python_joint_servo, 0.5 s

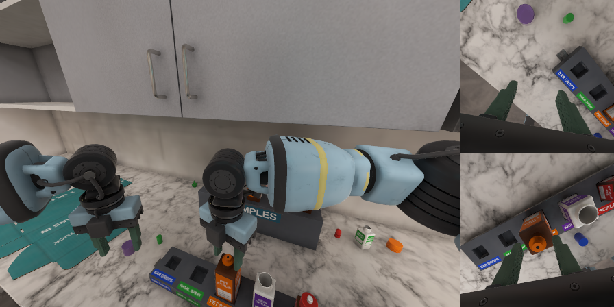R joints 134 12 -97 96 108 -86 118, 443 6 139, 0 -1 -100, -59 -81 1, 45. L joints 138 52 -102 111 -75 91 -111, 462 256 143, 1 0 -100, 20 -98 0, 59. Torso joints 422. Base. Camera 199 0 471, 94 0 -34, 0 -100 0
right.servo_j([2.341, 0.213, -1.685, 1.680, 1.891, -1.504, 2.066])
right.gripper.move(0.045)
left.servo_j([2.410, 0.913, -1.782, 1.935, -1.313, 1.588, -1.942])
left.gripper.move(0.059)
torso.move(0.422)
base.move(0.000, 0.000, 0.000)

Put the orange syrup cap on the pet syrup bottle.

right.servo_j([2.333, 0.250, -1.683, 1.684, 1.881, -1.515, 1.998])
right.gripper.move(0.052)
left.servo_j([2.410, 0.911, -1.782, 1.935, -1.313, 1.587, -1.941])
